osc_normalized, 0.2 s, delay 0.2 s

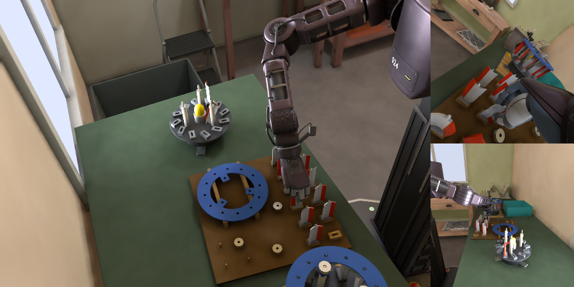R 408 118 943, 0 0 -100, -5 100 0, 15, tips 13 26 105, 20 53 106, 5 53 105, -9 34 56, -18 33 50. Base. Camera 669 730 1853, -6 -68 -73, -98 18 -9

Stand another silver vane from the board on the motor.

[0.000, 0.000, 0.000, 0.000, 0.000, 0.000, 0.97, 0.000, 0.008, 0.000, -0.005, -0.007, 0.001, 0.000, -0.013, 0.001, 0.000, 0.000, 0.000, 0.000, 0.000, 0.000, 0.000, 0.000, 0.000]
